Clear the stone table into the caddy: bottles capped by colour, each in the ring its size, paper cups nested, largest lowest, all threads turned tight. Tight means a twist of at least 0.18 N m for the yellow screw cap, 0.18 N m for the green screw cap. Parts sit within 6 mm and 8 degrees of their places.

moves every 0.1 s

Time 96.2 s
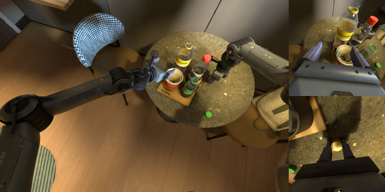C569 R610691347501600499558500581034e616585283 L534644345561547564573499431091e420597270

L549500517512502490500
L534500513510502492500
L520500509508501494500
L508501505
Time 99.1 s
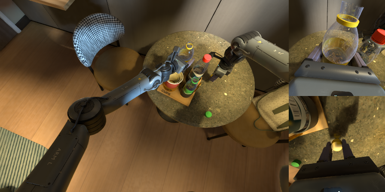C569 R610681347501600500558500582034e620580282 L561651364567531567571500429077e460605270

R493441498501492499500
R490438497502489499500e512464491 Le500499500
R485438497502486499500e506455493
R481440498502485498500e501455494
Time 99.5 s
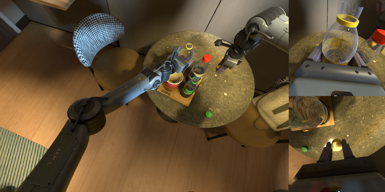C569 R605654346502600504544496590034e626563277 L562650364567531567571500429076e460605270

R478441500502484498500e496459496
R474443503503481498500e492463498
R469446508503479498500e485465502
R462455513503478498500e477468507
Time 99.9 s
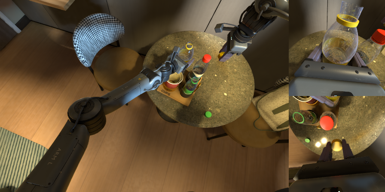C569 R594629348503600509517490598034e623547276 L561651364567531567571500429076e460605270

R455463518504476498500e472474511
R448477518505476498500e470483514
R444490518505477498500
R447500514504478498500
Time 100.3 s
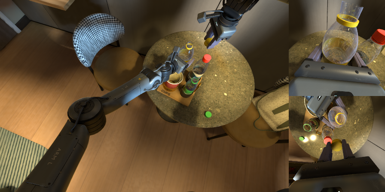C569 R572617356502599517480484597034e609538282 L562651364567531567571500429076e460605270

R455505510504480498500
R470506506503486499500
R485503502501493500500
R495501501
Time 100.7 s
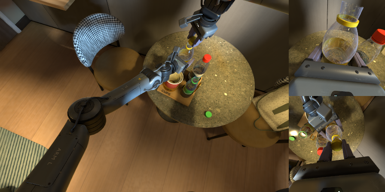C569 R558619359500598521459481589034e602538286 L561651364567531567571500429076e460605270

hold
hold
hold
R502503499501500500500
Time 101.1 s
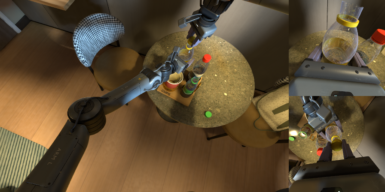C569 R557619359499598521459480589034e601538286 L561651364567531567571500429076e460605270

R502506498
R502506499
R501505500
R500504501
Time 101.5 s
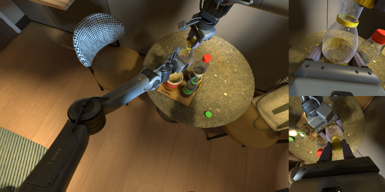C569 R558622358499598522459480589034e603539286 L561651364567531567571500429076e460605270

R500502502
R500501504
R499501504499499500500
R499501502496499500500
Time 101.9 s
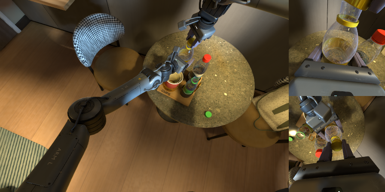C569 R558622360499598520458481589034e601540287 L561651364567531567571500429076e460605270

R500502501493500500500
R500502501490500499500
R500502500490500499500
R500502499491500499500
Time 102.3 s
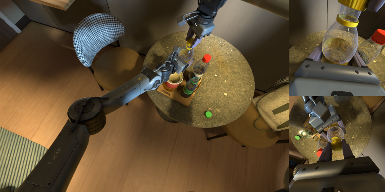C569 R558623360500600506458494591034e593541291 L561651364567531567571500429076e460605270

R501502499493500499500e478498506
R500502499496500499500
hold
Re499497499
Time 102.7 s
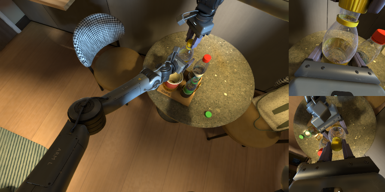C569 R558624360501600501458500591034e587540292 L561651364567531567571500429076e460605270

hold
hold
R500502500500512500500
R500504500500526500500
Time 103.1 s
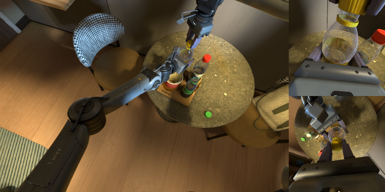C569 R558625360501600501471500596034e587540292 L562651364567531567571500429077e460605270

R500504500500538500500
R501502500501546500500e502504501
R501501500501550500500
R501501500501551500500e500502501
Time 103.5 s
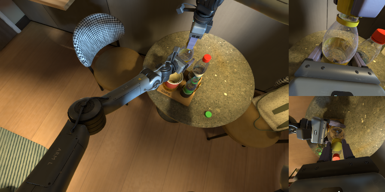C569 R558625359501600500539499592034e588543293 L562651364567531567570500429076e460605270

R501501500501551500500
R501501500501551499500e499499500
R501502501500550499500e498498499
R501502501501550499500e498498500
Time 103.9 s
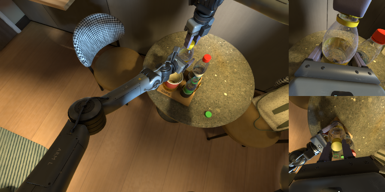C569 R558625360500600500592500538034e588543293 L562651364567531567571500429077e460605270

R502502500501551499500e499499500
R502501500501551499500
R502501500500551498500e499502500
R502501500500552498500e496499501
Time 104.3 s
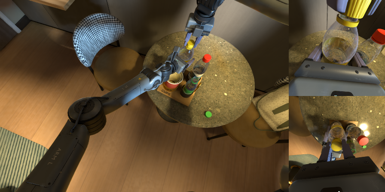C569 R557625360499600500592501462034e588543293 L562651364567531567571500429076e460605270

R502502500500551498500e497498500
R502502500500551498500e498499500
R502501499500551498500e498499500
R502501499500551498500e497499500
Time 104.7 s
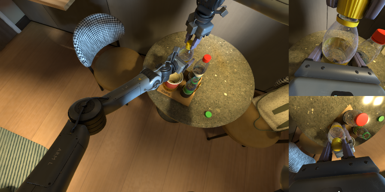C569 R557625360499600500539501408034e588543293 L562651364567531567571500429076e460605270

R502501500499551498500e495501501
R502501500499551498500e496501501
R502502499499551498500e497501501
R502502499499551498500e497500500
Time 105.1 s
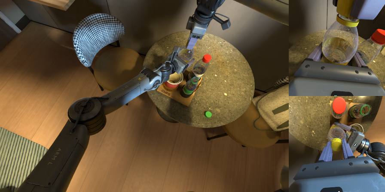C569 R558626360499600501463500407034e589543293 L562651364568531567571500429077e460605270

R502501499499551498500e497500500
R501501499499551498500e497500500
R501502499499552498500e496501501
R501502499499551499500e497501501
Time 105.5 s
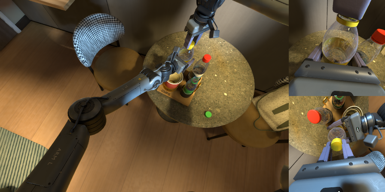C569 R558626360499600501408500460034e589543293 L562651364568531567570500429077e460605270

R501501499499551499500e497499500
R501501499499549499500
R501500499499541499500e499503501
R501499499500531499514
